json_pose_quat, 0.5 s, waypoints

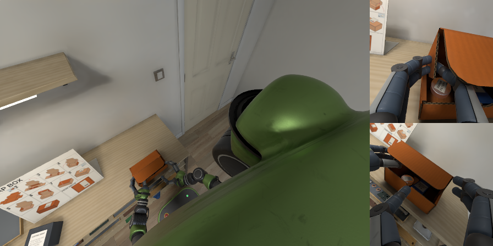R 318 -77 959, 91 36 -20, 41 -75 52, 81, tips 0 -50 146, 12 48 147, -12 48 147. L 419 99 904, 99 -8 -10, -7 -99 8, 0, tips 0 8 145, 12 -6 145, -12 -7 146. Base. Camera 84 -46 1778, 44 -36 -82, -64 -77 0
{"right": {"position": [0.318, -0.077, 0.959], "rotation": [0.060, 0.691, 0.351, 0.629], "gripper": 0.081, "thumb": [0.000, -0.050, 0.146], "index": [0.012, 0.048, 0.147], "middle": [-0.012, 0.048, 0.147]}, "left": {"position": [0.419, 0.099, 0.904], "rotation": [0.053, 0.740, 0.000, 0.670], "gripper": 0.000, "thumb": [0.000, 0.008, 0.145], "index": [0.012, -0.006, 0.145], "middle": [-0.012, -0.007, 0.146]}, "base": [0.000, 0.000, 0.000]}

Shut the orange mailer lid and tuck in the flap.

{"right": {"position": [0.333, -0.016, 0.994], "rotation": [0.138, 0.326, 0.672, 0.651], "gripper": 0.082, "index": [0.012, 0.049, 0.146], "middle": [-0.012, 0.049, 0.146]}, "left": {"position": [0.420, 0.099, 0.903], "rotation": [0.054, 0.740, -0.001, 0.670], "thumb": [0.000, -0.006, 0.138], "index": [0.012, 0.002, 0.142], "middle": [-0.012, 0.005, 0.141]}}
